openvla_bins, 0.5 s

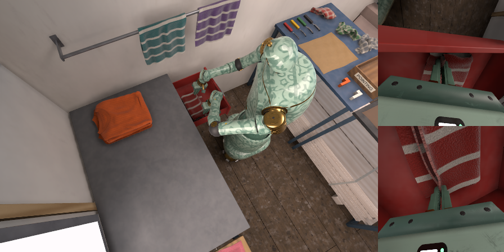R 54 -268 1535, -31 46 83, -88 19 -43, 5. L 124 -106 1471, -31 46 83, -88 19 -44, 6. Base. Camera 1996, 1 -37 -93

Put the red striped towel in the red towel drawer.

132 127 130 129 129 128 8 131 127 129 129 131 127 9 128 128 128
